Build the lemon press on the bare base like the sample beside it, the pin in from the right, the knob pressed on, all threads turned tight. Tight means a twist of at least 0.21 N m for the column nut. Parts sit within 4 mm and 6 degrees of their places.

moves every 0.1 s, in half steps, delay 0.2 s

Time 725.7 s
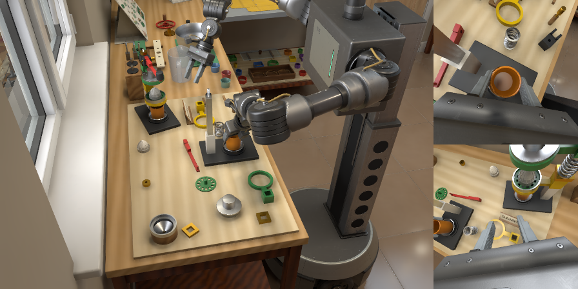C539 R470713617459582459430500571048e521639700 L511739558477585548590500544057e531657467

hold
hold
hold
hold
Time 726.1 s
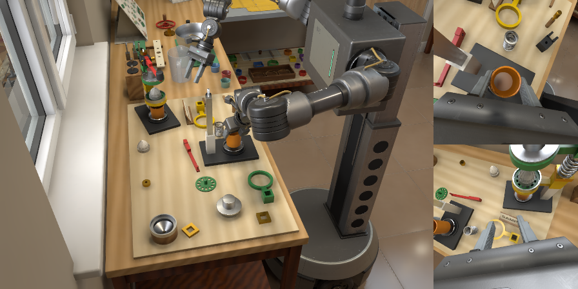C539 R470712617459582459430500571048e521639700 L511737559477585548590500544057e531654467

L500502498
L498506498502500500500
L498514498
L500518500
L502520500
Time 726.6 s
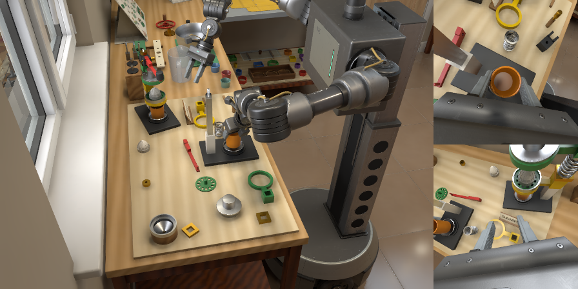C539 R470712617459582459430500571048e521639700 L511738558477584549590500543057e532655467

L500518500e500512502
L500512500e499504504
hold
hold
